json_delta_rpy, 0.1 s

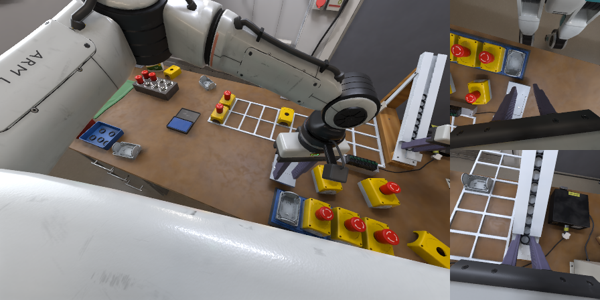R 603 -611 69, 44 -7 -89, -16 -99 0, 26. L 347 -119 142, 0 0 -100, -25 97 -1, 44. Base. Head 13 57. Camera 138 15 545, 53 12 -84, 22 -98 0

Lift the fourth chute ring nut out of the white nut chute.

{"right": {"position": {"x": 0.1, "y": -0.3, "z": -0.2}, "grip": 0.12}}
